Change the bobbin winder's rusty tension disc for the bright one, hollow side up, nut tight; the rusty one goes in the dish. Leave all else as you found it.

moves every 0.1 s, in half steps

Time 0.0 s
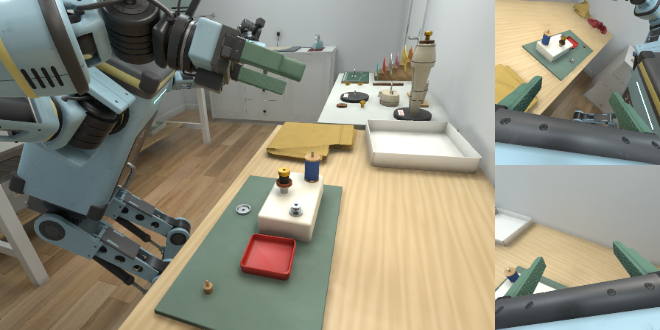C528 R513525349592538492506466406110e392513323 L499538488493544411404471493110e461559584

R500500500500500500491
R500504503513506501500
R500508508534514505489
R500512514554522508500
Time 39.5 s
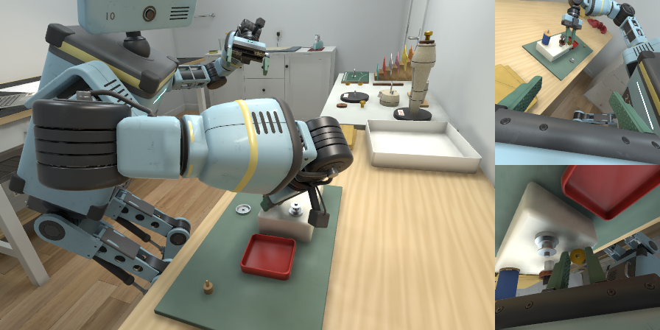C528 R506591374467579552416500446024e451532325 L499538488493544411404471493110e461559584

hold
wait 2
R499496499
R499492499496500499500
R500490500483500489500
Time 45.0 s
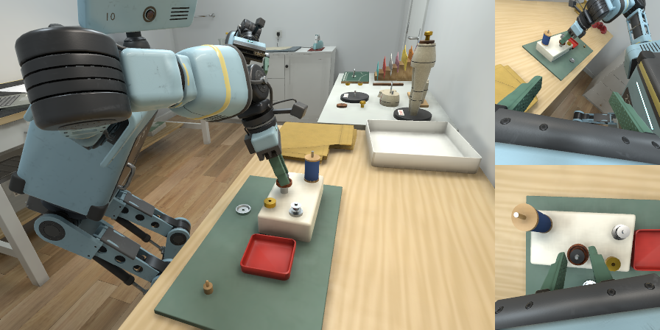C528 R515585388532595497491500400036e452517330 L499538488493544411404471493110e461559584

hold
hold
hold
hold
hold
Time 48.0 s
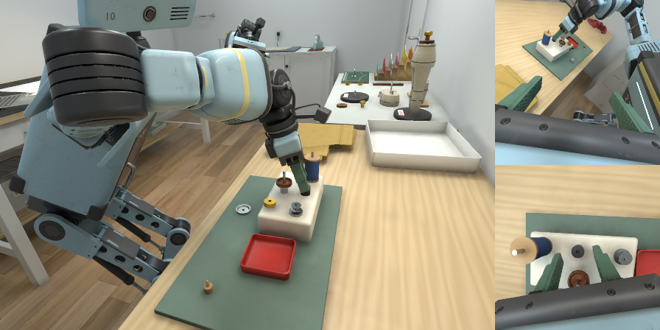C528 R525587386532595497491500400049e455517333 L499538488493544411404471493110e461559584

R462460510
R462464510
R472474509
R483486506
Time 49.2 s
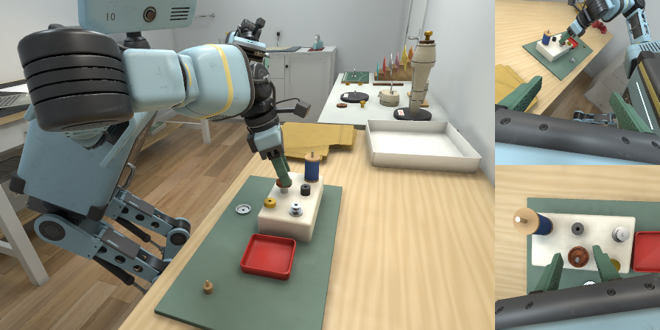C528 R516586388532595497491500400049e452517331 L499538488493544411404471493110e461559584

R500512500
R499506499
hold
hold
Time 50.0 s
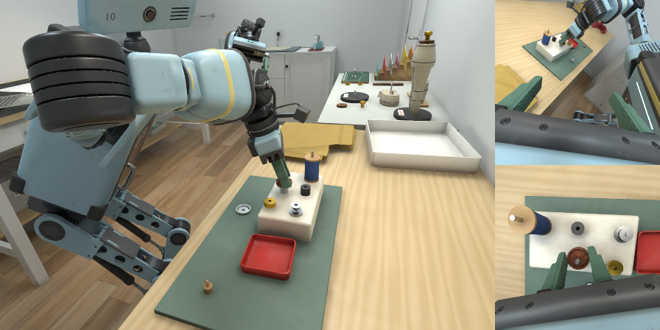C528 R516587388532595497491500400034e453517331 L499538488493544411404471493110e461559584

R500498500500500500490
R500500500500500500490
R500500500
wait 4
R500486500
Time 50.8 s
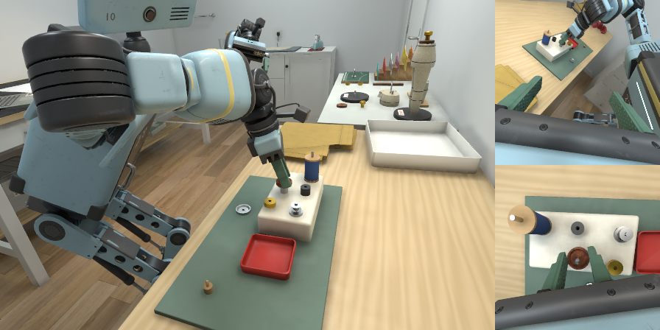C528 R516587388532595497491500400034e453517331 L499538488493544411404471493110e461559584

R500470500
R500458500
R499456496
R491470475500506500500
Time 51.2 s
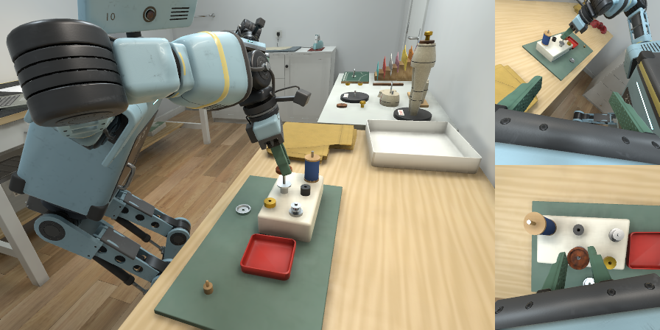C528 R516578387532595497491500400034e450515330 L499538488493544411404471493110e461559584

R484490448500512500500
R478512431500514500500
R478524425500518500500
R478532425499520501500
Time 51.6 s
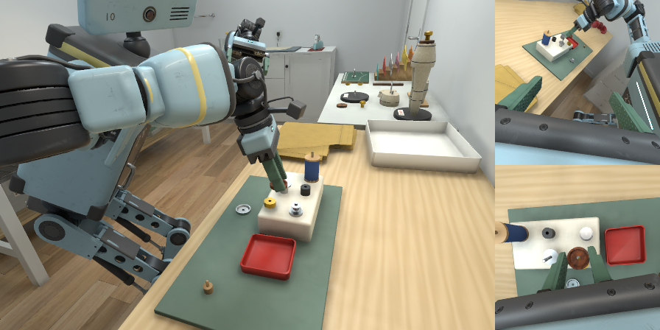C528 R511581372532595494479501402034e441522323 L499538488493544411404471493110e461559584

R478534425499520501500
R478536425500522500500
R477538427500522500500
R480538435497520500500
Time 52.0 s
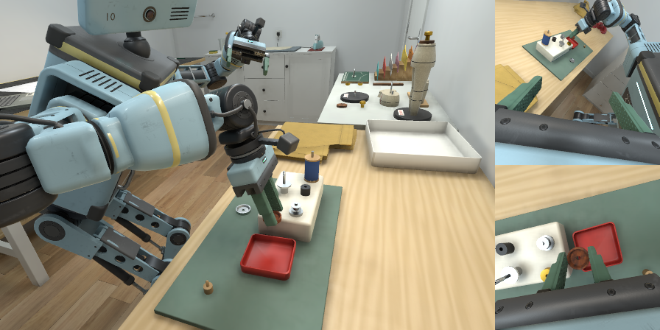C528 R506590357530595489463501407034e430536316 L499538488493544411404471493110e461559584

R484534445497518500500
R488528460500516500500
R490522473500514500500
R496512487
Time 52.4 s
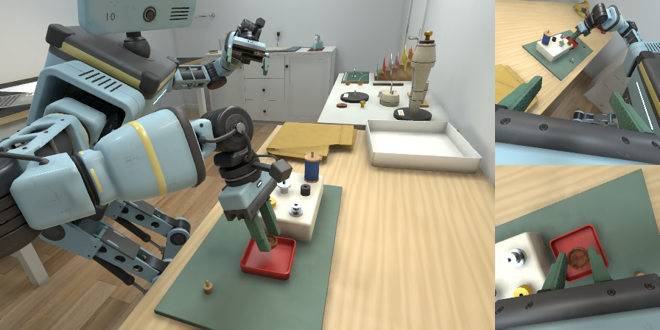C528 R503595349528595485453500412034e424545315 L499538488493544411404471493110e461559584

R500504497
hold
hold
R501516501
R504534501
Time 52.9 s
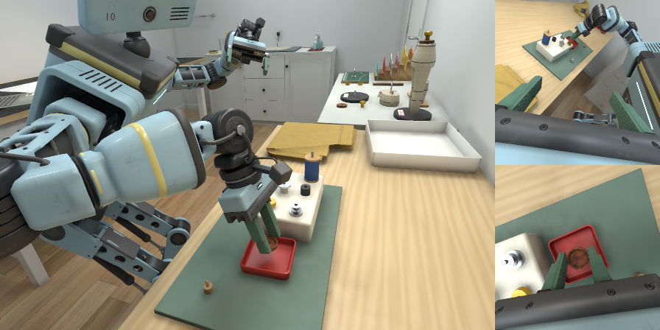C528 R504597349528595485453500412034e424545315 L499538488493544411404472493110e461559584

R504538501
R501532501
R500522500
R500512500
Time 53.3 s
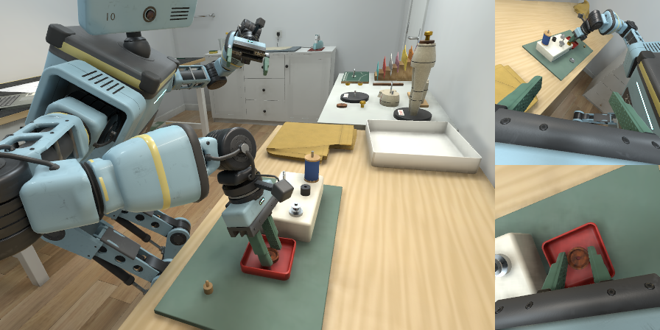C528 R504604349528595485453500412034e425545315 L499538488493544411404471493110e461559584

hold
hold
R500500500
hold
R500500500500500500512
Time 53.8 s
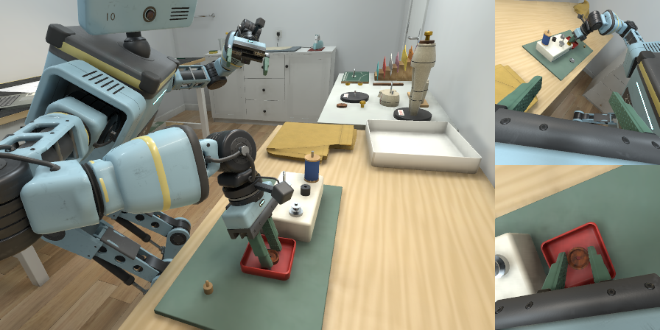C528 R504604349528595485453500412035e425545315 L499538488493544411404471493110e461559584

hold
hold
hold
R500498500
R500484500
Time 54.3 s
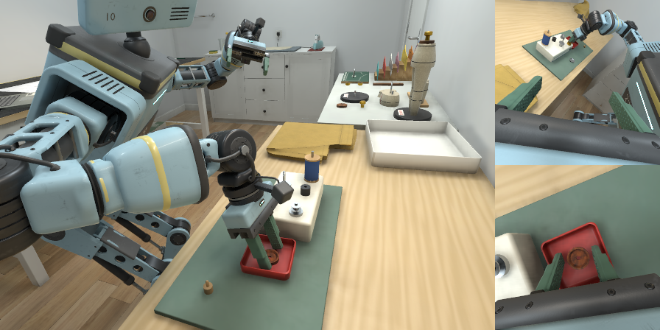C528 R504604349528595485453500412046e425545315 L499538488493544411404471493110e461559584

R499466501500498500503
R497450509501486501500
R493442521501472504500
R483448548500460506500
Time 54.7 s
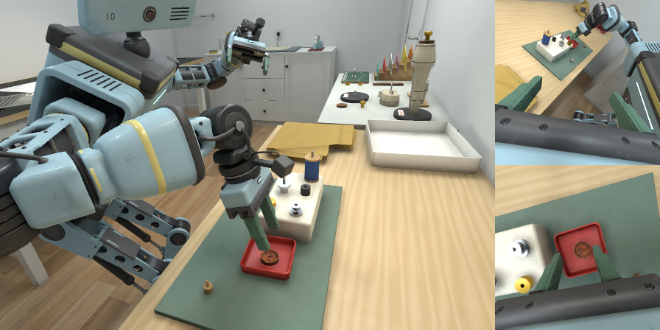C528 R503593353529595490467500406049e424545315 L499538488493544411404471493110e461559584

R476462572500452506500
R472482585499448504500
R469500591500444503500
R469514591503442503500e526480508
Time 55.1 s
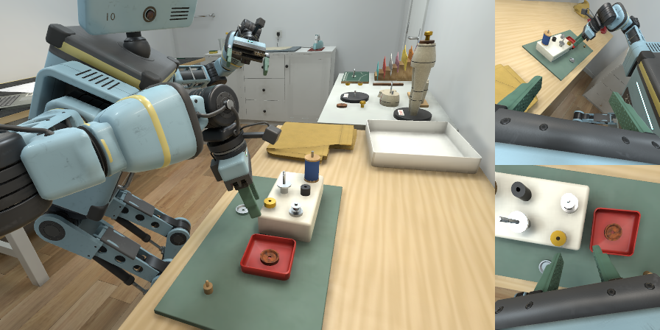C528 R497590371528596501507499400049e427539316 L499538488493544411404471493110e461559584

R472524588503444500500e527478510
R475532579501446499500e528482508
R479532567503448497500e523484508
R485532547503456497500e516496504
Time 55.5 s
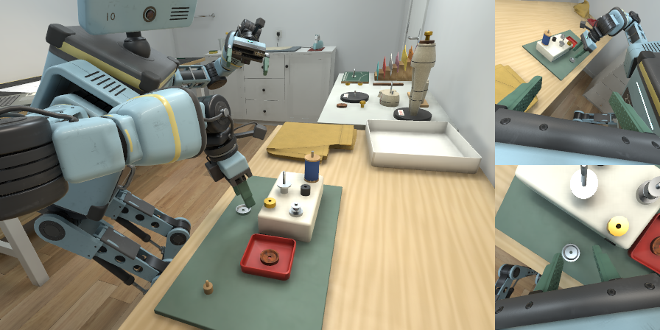C528 R492596387526596513546500411049e433534318 L499538488493544411404471493110e461559584

R492526528503466494500e506506500
R496518513503480497500
hold
R500500500500500500500
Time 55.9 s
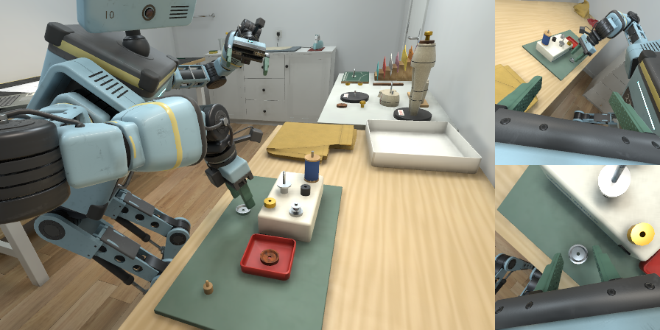C528 R491599390526595518556500417049e434535318 L499538488493544411404472493110e461559584

hold
R500502500
R500512500
R500522503
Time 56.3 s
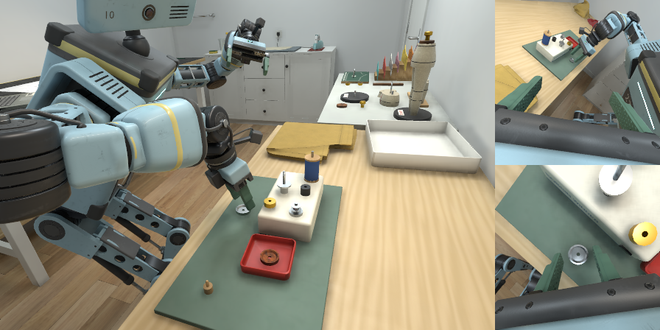C528 R491601390526595517556500417049e434535318 L499538488493544411404471493110e461559584

R500524503
R501520501
R500514500
R500508500
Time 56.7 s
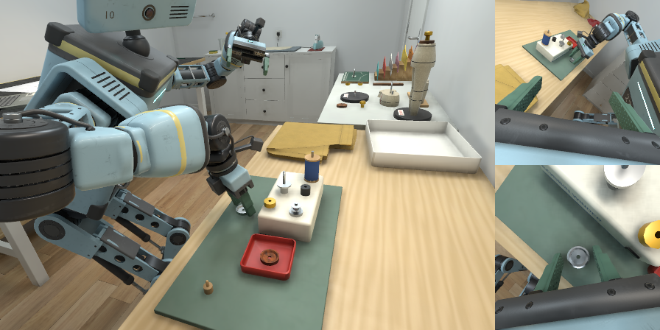C528 R491605390526595517556500417049e436535318 L499538488493544411404471493110e461559584

hold
hold
R500500500500500500460
R500500500500500500460
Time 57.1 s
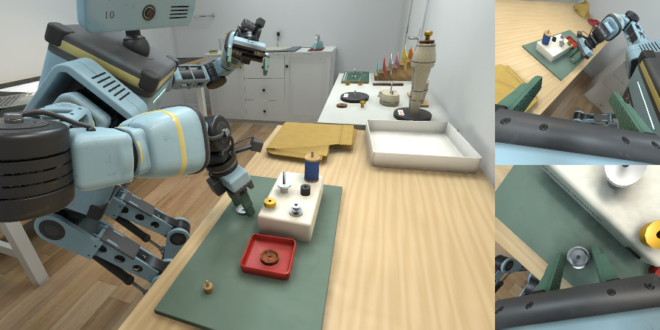C528 R491605390526595517556500417038e436535318 L499538488493544411404471493110e461559584

R500500500500500500460
R500500500500500500490
R500500500500500500490
R500500500500500500490
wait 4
R500488500
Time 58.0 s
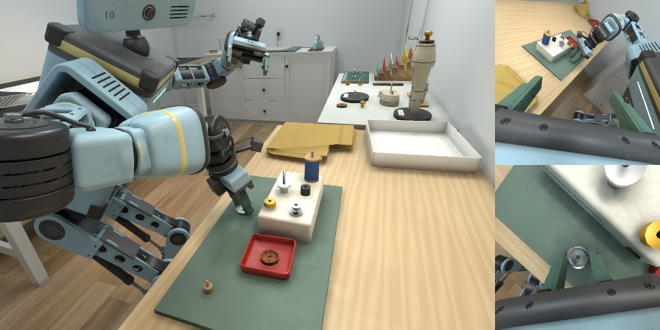C528 R491605390526595517556500417034e436535318 L499538488493544411404471493110e461559584

R500474500500502500500
R504460499500512500500
R510450499500522503500
R525438500500530503500
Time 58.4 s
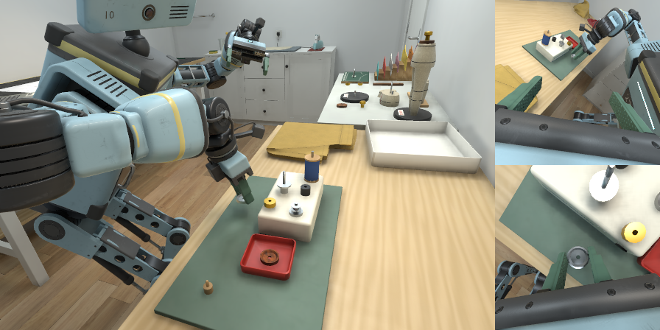C528 R493595390527595514546501411034e436532319 L499538488493544411404471493110e461559584

R541428498499538501500
R554428497499542501500
R559436497500544500500
R564446495500542500500
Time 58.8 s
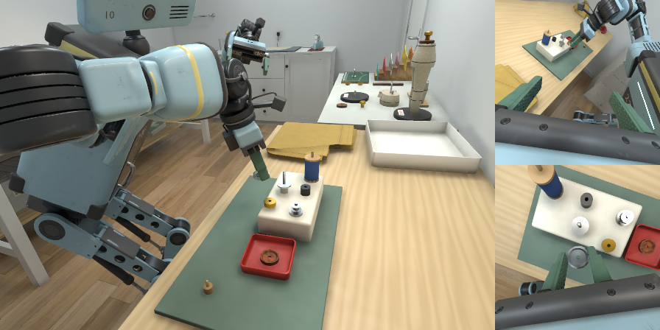C528 R505581389529596505515500401034e442520324 L499538488493544411404471493110e461559584

R564458495501540499500
R557478497500534497500
R541498498500526497500
R521508498500516497500
